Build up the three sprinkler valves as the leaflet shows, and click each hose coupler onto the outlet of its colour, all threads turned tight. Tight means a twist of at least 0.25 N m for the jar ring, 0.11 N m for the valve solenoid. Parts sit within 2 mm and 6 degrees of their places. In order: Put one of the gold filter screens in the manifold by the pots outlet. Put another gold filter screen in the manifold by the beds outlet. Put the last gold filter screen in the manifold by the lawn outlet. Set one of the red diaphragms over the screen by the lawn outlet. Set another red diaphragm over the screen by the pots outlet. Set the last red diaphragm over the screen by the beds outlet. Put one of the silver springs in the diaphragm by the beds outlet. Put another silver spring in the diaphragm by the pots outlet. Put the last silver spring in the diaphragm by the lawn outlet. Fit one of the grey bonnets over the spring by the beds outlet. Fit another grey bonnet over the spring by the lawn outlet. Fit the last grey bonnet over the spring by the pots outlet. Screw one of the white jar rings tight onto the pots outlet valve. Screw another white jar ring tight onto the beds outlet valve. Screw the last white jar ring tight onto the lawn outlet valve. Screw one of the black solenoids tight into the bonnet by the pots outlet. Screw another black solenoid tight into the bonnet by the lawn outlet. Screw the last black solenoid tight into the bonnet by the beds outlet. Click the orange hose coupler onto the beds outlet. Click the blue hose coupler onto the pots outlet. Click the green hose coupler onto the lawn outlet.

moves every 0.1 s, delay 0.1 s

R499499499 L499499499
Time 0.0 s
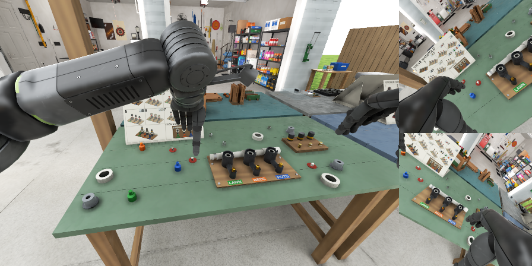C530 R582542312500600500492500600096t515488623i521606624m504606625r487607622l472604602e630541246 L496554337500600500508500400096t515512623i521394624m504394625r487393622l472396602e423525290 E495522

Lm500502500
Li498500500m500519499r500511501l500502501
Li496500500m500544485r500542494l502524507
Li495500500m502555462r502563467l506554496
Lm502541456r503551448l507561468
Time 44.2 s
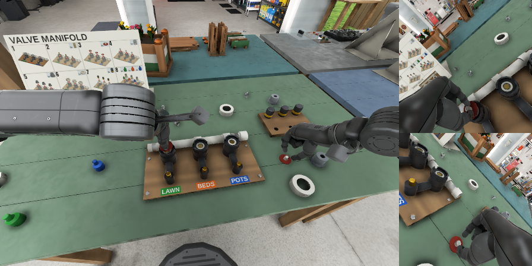C549 R570600317500600500453500588008t515530624i515563625m507543574r490540566l479539560e635555239 L475586316500600500510500400001t515465624i517443625m506455563r490457556l478458551e398541289 E494541

R499510499 L499506500501500501500
R499512500t500498500 L499508500501500501500
R499510500 L499507500
R499506499 L499507500
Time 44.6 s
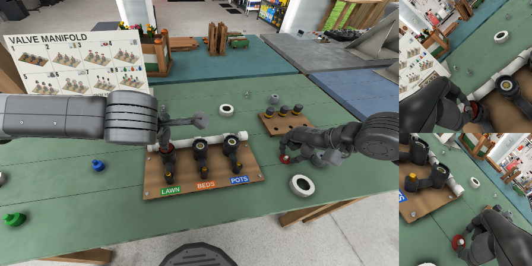C549 R570604317500600500453500588011t515528624i515565625m507544574r490540566l479539560e635555239 L475588316499600500510500400001t515465624i517443625m506455563r490457556l478458551e398542289 E494541

L499506499
L499504499
hold
hold
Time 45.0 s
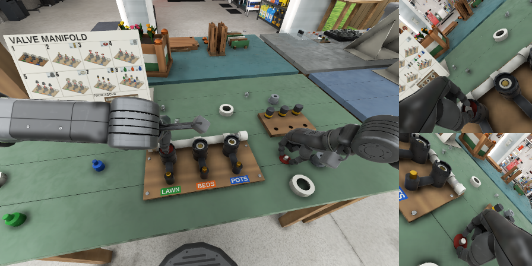C549 R570605317500600500453500588012t515528624i515565625m507544574r490540566l479539560e635555239 L475591316499600500510500400001t515465624i517444625m506455563r490457556l478458551e398544289 E494541

hold
hold
hold
L499499499
hold
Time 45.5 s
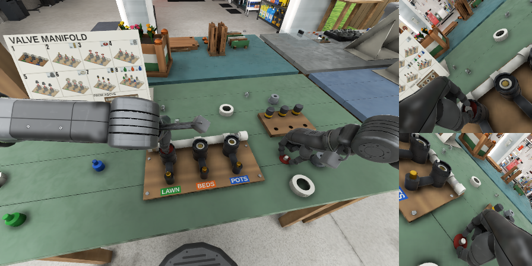C549 R569605317500600500453500588012t515528624i515565625m507544574r490540566l479539560e635555239 L475591316499600500510500400001t515465624i517444625m506455563r490457556l478458551e398544289 E494541

Lt502490497i500507498
hold
hold
hold
Rt500505500i500496500 Lt501496499i501504499
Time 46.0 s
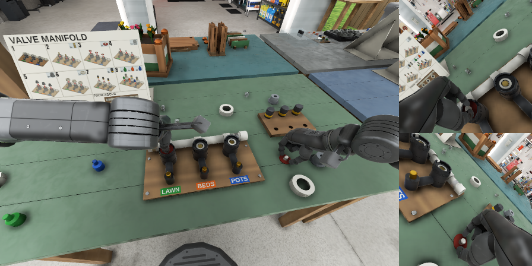C549 R569605317500600500453500588012t515528624i515565625m507544574r490540566l479539560e634555239 L475591316499600500510500400001t516465624i516443625m506455562r490457556l478458551e398544289 E494541

Lt500501500i500501500
Rt500505500i500496500 Li500499500
Rt500504500i500496500 Lt500502500i500498500
Rt500504500i500496500 Lt500502500i500498500
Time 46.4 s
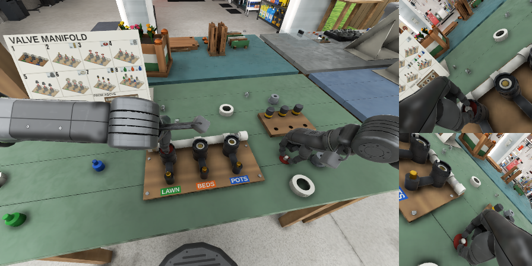C549 R569605317500600500453500588005t515533624i516562625m507544574r490540566l479539560e635555239 L475590316499600500510501400003t516466624i516442626m506455562r490457556l478458551e398544289 E494541

Rt500504500i500495500 Lt500502500i499498500
Rt500501500i500499500 Lt500501500
Rt501505498i501495498m500500499r500501499l500500499
Rt501509496i501491496m500500497r500500497l500500497
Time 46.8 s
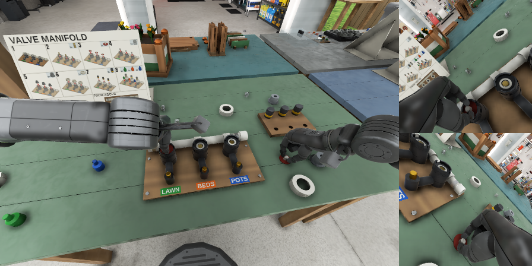C549 R569605317500600500453500588002t515535625i516559626m507544574r490540566l479539560e635555239 L475591316499600500510501400005t516468624i516440625m506455562r490457556l478458551e398544289 E494541

Rt501510497i502491497l501500497 Li500498500
R498495500i502491497m500500497r500500497 L498495499
R496488501m500500497r500500497l501501498 L497486500
R489481504500498500500i501491497m500500497l501500498 L487485505500501500500i500498500m500500502r500501502l500501501
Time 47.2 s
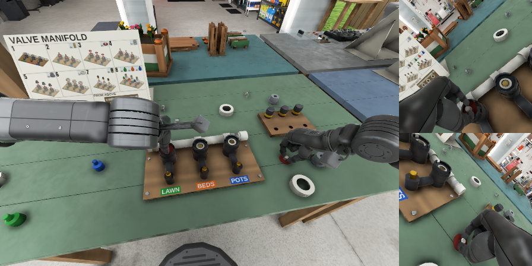C549 R569605317500600500453500588000t515536624i516558625m507544571r491540563l479539557e635555239 L475590316499600500510500400006t516468624i516439625m506455562r490457556l478458551e398544289 E494541

R479477507500497500500m500500497r500500497l500500498 L471493512m500503504r500504503l500500503
R469474510500496500500m500500497r500500497l500500498 L456502518500502500500m500500506r500501505l500501503e462505471
R461473511500495500500 L449505520500502499500t499501500m500500504r500501503l501502506
R457473510500494500500m500500497r499501498l500501498 L447505522500502499500m500499507r500499505
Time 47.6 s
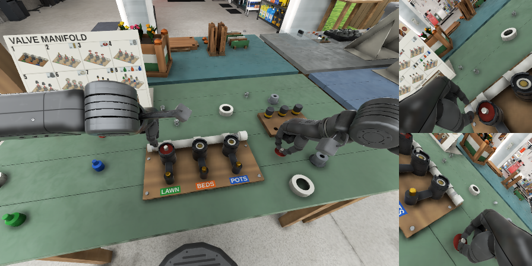C549 R562597320500600500450500586000t515536624i516558625m507544567r491540559l479540554e633550247 L465587321499600500508500400006t516468624i516437625m506457566r490460559l478459553e389544282 E494541

R455474508500494500500e482464540 L447505522500503500500r500501505l500500503
R455477506500494500500e479463538 L448505522500503500500m500500505l500500502
R454480504500494500500m500501498r500501499l500501498e476465536 L448506521501503500500r500500502
R453487500500494501500 L447508521501502500500r500500501
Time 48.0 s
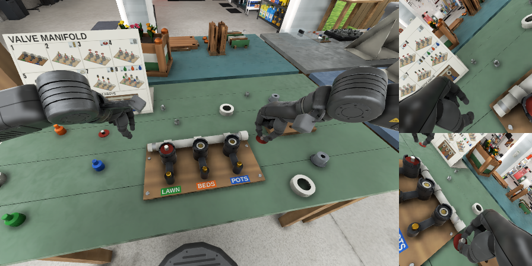C549 R542585324500600500442500581000t515536624i516558625m507544564r490541558l478541552e624533268 L441590331500600500504500400007t515469624i516437625m506456574r490460565l478460558e373548264 E494541

R457493498500496500500 L448511520500502500500
R466501497501497500500r500501499 L451512520500502500500l501500501
R479507498501498501500 L455513519501502500500
R491508498500499501500 L465513515e494503488
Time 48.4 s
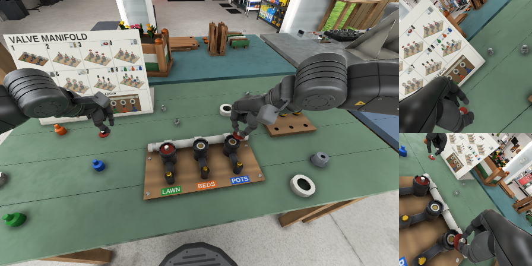C549 R527583324501600500437500578001t515536624i516558625m507545563r490542557l478542551e616527278 L423594339500600499501499400007t515469624i516437625m506456574r490460566l479461559e369551257 E494541

L477513509501501500500
L489509504
L496505501
R501500499
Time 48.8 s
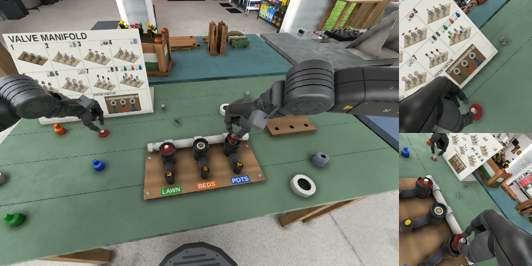C549 R525585324500600500436500577001t515536624i516558625m507545563r490542556l478542551e615527279 L412599344500600500499500400007t515469624i516437625m506456574r490460566l479461560e367552253 E494541

hold
hold
hold
hold
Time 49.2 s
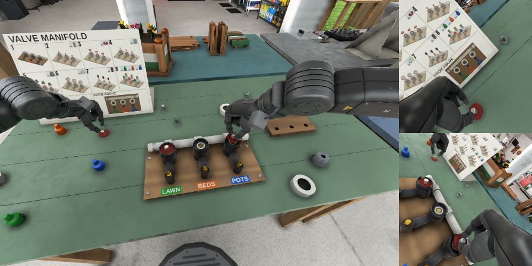C549 R525586324500600500436500577001t515536624i516558625m507545563r490542556l478542551e615528279 L411600344500600501499501400007t515469624i516437625m506456574r490460566l479461560e367552253 E494541

R501499499 L501498499
L502498499
hold
R501499499
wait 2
R501502498501500500500 L501504498499500500500t500503500i499497500
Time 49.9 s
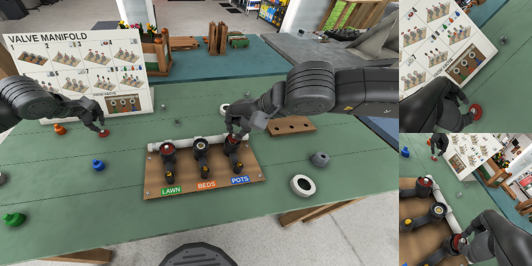C549 R525586324500600500436500577001t515536624i516558625m507545563r490542556l478542551e615528279 L412600344500600501499501400007t515469624i516437625m506456574r490460566l479461560e367552253 E494541

R501505498502500500500 L501510498
R501507498502500500500 L501513499
R500507499e499499501 L500511499
R500506499 L500506499
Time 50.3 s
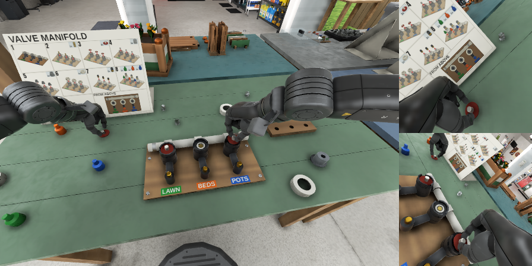C549 R525589323500600502436499577001t515536624i516558625m507545563r490542556l478542551e615529279 L412605344500600499499499400012t515472624i515434625m507456574r490460566l479461560e368554254 E494541

R500505499
hold
hold
hold
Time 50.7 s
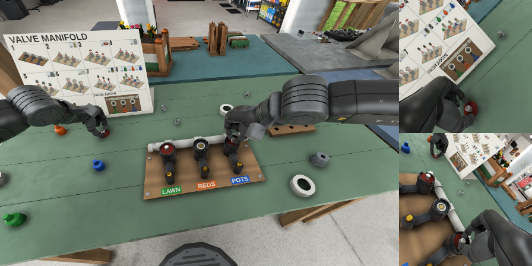C549 R525590323500600502436498577001t515536624i516558625m507545563r490542556l478542551e615529280 L412605344500600500499500400012t515472624i515434625m507456574r490460566l479461560e368554254 E494541

Rt502507498i501493498r500501500 Lt500498500i500503500
Rt500502499i500498499 Lt500495500i500505500
Rt500499500i500501500r500499500
Rt500499500i500501500r500499500 Lt500496500i501505500
Rt500498500i500502500 Lt500497500i501505500
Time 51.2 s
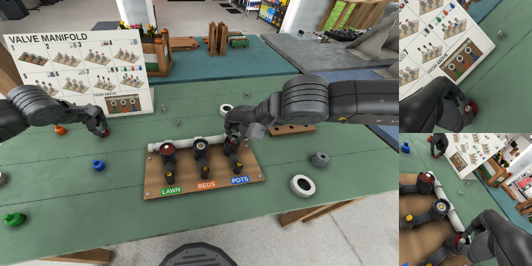C549 R525590323500600502436498577002t515535624i516559625m507545563r490542556l478542551e615529280 L412605344500600500499500400006t515468624i515438626m507456574r490460566l479461560e368554254 E494541

Rt500498500i500502500 Lt500497500i501505500
Rt500498500 Lt500496500i500506500
Rt500498500 Lt500497499i500504498
Rt500497500 Lt501493498i501508497m500500497r500500497l500500497
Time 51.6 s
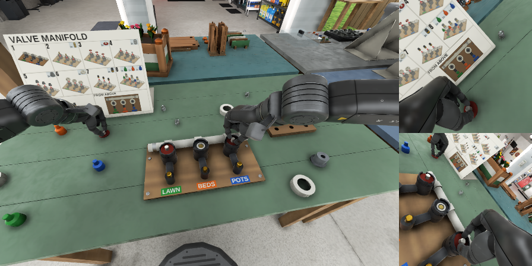C549 R525590323500600502436498577005t515534624i516561625m507545563r490542556l478542551e615529280 L412605344500600500499500400002t515466625i516442626m506456574r490460566l479461560e368554254 E494541

Lt501492497i501508496
R501498499 L501498499t501490497i501509497m500500497r500500497
R501492500 L505491498m500500497r500500497l501500498
R503485504500502500500t500497501 L511484496m500500497r500500497l501499498
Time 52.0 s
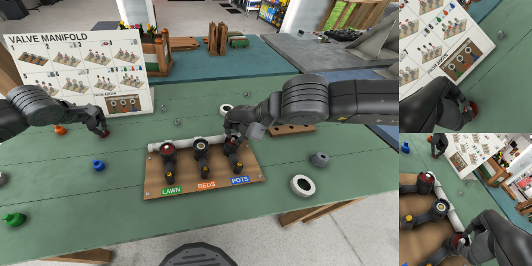C549 R525590323500600502436498577006t515533624i516562625m507545563r490542556l478542551e615529280 L412605344500600500499500400001t515465624i516443625m507456571r490460563l479460557e368554254 E494541

R507488517500505500500m500500502r500499502l500499501 L524480493500501500500i502510497m500500497r500500497l500500498
R513496531500508500500t500500501m500497504r500499506l501498505 L537479489m500500497r500500497l500500498
R517502543500511500500t500501500i499501500m500500505l500499504 L547479487500501500500t501490497m500500497l500500498
R519503548500513500500m500500504l501498504e492500509 L550479487500502500500m500500497r500499498l500499498e512490522
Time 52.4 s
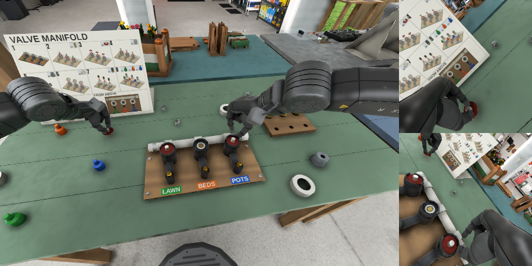C549 R529587333500600502443499582008t515530625i516562625m507543566r490540560l479540554e614529281 L423597341500600500498500400001t515465624i517443626m507456567r491460559l479460554e370552259 E494541

R520504549500514500500m499500503r500500502l500499504e490499511 L551479486e516487526
R520503549500514500500m499500506r500500502l500499504e488500513 L552479485500502500500m500500497r499499498l500499498
R519503549500515500500r500500502e485501516 L553479484500502500500
R519504549501516500500m500500504r500500502e483501517 L553481484500502500500
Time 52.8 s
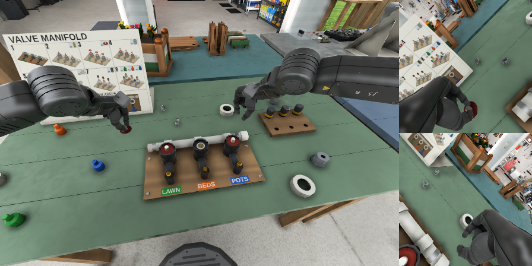C549 R536588353500600500460500592007t515531624i515563625m506543571r490541563l478539558e609529286 L444589335500600500496500400001t515465624i517443626m507456564r490459557l478459552e377547270 E494541

R519504548501516500500m500500502r500500502 L552484485500502500500t502490497m500499499r500498499l500499499
R519504549501515500500 L554488485500502500500
R518504549500515500500 L555491485500502500500
R518506548500515500500 L554495484500502500500e542489531
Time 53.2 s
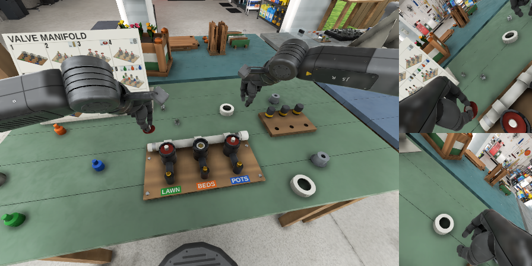C549 R544590374500600500481500598007t515531624i515563625m506543574r490540565l478539559e601530293 L466583329500600500493500400001t515465624i517443626m507455562r490457556l478458551e391542283 E494541

R518507547501514500500 L554497484500502500500e542489528
R518508547501513500500 L554498484500502499500e546491526
R516509544501512500500 L551499485
R514510539501510499500 L544500487500501500500
